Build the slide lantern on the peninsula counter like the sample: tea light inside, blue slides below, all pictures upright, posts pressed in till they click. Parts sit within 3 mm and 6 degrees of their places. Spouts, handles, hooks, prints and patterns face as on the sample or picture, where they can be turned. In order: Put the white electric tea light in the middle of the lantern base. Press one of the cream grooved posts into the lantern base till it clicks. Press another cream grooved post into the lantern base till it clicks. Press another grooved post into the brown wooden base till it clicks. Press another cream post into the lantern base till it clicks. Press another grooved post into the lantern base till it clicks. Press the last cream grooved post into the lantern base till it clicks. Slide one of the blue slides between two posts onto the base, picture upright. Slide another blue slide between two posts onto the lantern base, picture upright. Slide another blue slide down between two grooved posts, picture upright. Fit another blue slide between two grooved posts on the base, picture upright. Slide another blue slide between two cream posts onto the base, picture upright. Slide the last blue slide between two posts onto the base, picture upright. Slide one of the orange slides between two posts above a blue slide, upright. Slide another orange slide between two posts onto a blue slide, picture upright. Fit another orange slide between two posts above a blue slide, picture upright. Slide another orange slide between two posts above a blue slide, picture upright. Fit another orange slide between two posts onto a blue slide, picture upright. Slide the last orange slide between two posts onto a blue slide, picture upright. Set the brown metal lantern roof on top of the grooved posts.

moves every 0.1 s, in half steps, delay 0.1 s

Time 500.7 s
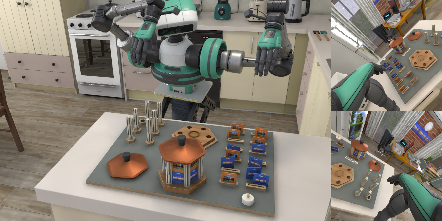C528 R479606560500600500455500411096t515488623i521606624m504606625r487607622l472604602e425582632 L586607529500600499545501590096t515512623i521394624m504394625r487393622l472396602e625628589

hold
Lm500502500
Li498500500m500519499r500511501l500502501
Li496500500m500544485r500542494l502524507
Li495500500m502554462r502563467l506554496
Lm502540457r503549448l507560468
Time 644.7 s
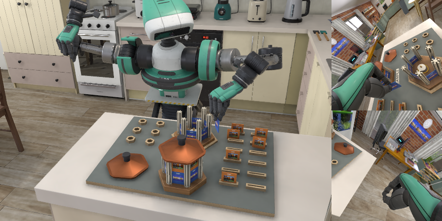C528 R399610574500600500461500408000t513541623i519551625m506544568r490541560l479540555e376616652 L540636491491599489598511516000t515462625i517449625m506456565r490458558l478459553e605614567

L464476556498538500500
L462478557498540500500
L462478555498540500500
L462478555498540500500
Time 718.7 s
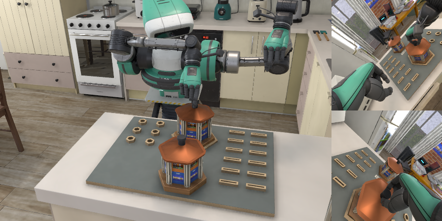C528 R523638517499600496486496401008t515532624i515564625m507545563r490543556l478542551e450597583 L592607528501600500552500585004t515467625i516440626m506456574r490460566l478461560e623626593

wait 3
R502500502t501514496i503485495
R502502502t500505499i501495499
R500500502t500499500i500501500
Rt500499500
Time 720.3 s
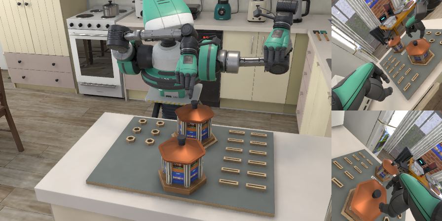C528 R518626520499600496486496401031t515516624i515580625m507544571r490540561l478539556e446592585 L592607528501600500552500585004t515467625i516440626m506456574r490460566l478461560e623626593

R422444543i500509500r500500502
R432454538r500500502
R445468530r500500502l501500501
R466492518r500500502
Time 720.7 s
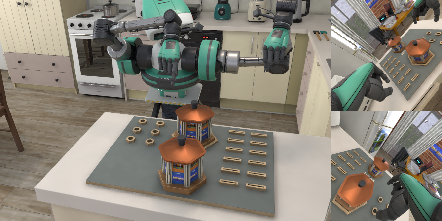C528 R502615528500600496486496401055t515499624i515594625m507543574r490540564l478539559e431587591 L592607528501600500552500585004t515467625i516440626m506456574r490460566l478461560e623626593

R483508508r500500502
R496512502
R500506500
hold
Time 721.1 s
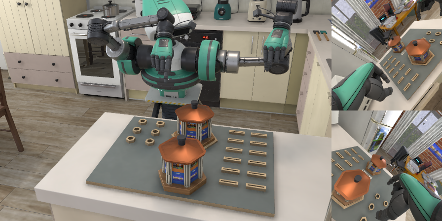C528 R498615530499600496486496401055t515499624i515594625m507543574r490540566l479539559e426588593 L592607528501600500552500585004t515467625i516440626m506456574r490460566l478461560e623626593

hold
hold
hold
hold
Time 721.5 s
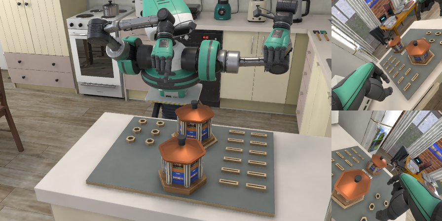C528 R498615530499600496486496401055t515499624i515594625m507543574r490540566l479539559e426588592 L592607528501600500552500585004t515467625i516440626m506456574r490460566l478461560e623626593

hold
hold
hold
hold
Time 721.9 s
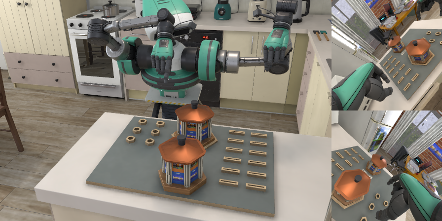C528 R498615530499600496486496401055t515499624i515594625m507543574r490540566l479539559e426588592 L592607528501600500552500585004t515467625i516440626m506456574r490460566l478461560e623626593

done
